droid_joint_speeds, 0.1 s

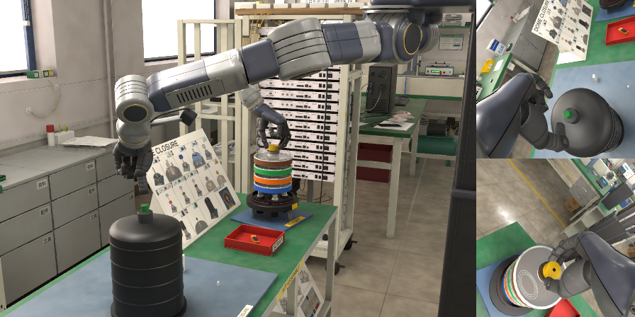R joints 10 83 -111 49 109 -106 -163, 480 -142 249, 0 0 -100, -93 -36 1, 26, tips 15 26 124, 24 66 126, 6 68 125, -10 41 66, -21 39 60. L joints 67 86 -110 41 -39 69 90, 510 509 278, 0 0 -100, -64 77 0, 30, tips 16 -16 107, 16 -78 107, 7 -44 74, -10 -40 66, -21 -39 59. Torso joints 771. Base. Camera -111 1341 611, 42 -87 -25, -90 -44 0

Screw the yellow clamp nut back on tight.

[0.01, 0.00, 0.00, 0.01, 0.00, 0.00, 0.01, 0.91, 0.000, 0.029, -0.002, 0.000, -0.010, 0.000, 0.000, 0.000, 0.000, 0.000, 0.000, -0.010, 0.010, 0.000, -0.010, 0.01, 0.00, 0.00, 0.01, 0.00, 0.00, 0.00, 0.69, 0.000, 0.000, 0.000, 0.000, 0.000, 0.000, 0.000, 0.000, 0.000, 0.000, 0.000, 0.000, 0.000, 0.000, 0.000, 0.000, 0.000, 0.000, 0.00]
